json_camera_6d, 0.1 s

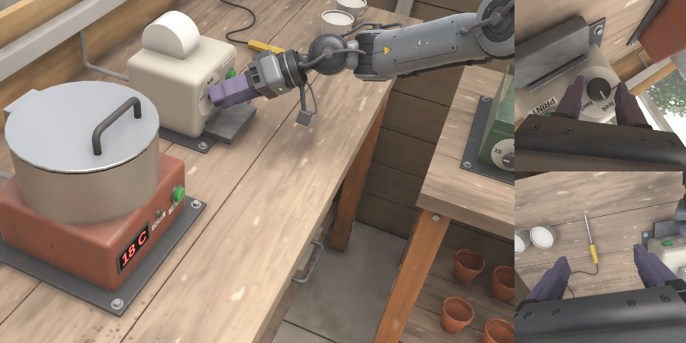R 136 -426 1099, -8 75 66, -41 58 -70, 94. L -65 -136 1050, -92 32 23, -26 -7 -96, 46. Camera 1584, 8 -75 -66
{"right": {"position": [0.136, -0.426, 1.099], "rotation": [0.907, 0.329, -0.263, -0.414, 0.577, -0.704], "gripper": 0.094}, "left": {"position": [-0.065, -0.136, 1.050], "rotation": [0.291, 0.946, -0.144, -0.264, -0.065, -0.962], "gripper": 0.046}}

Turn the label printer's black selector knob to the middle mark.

{"right": {"position": [0.136, -0.426, 1.099], "rotation": [0.907, 0.329, -0.263, -0.414, 0.577, -0.704], "gripper": 0.094}, "left": {"position": [-0.061, -0.137, 1.050], "rotation": [0.291, 0.946, -0.143, -0.265, -0.064, -0.962], "gripper": 0.070}}
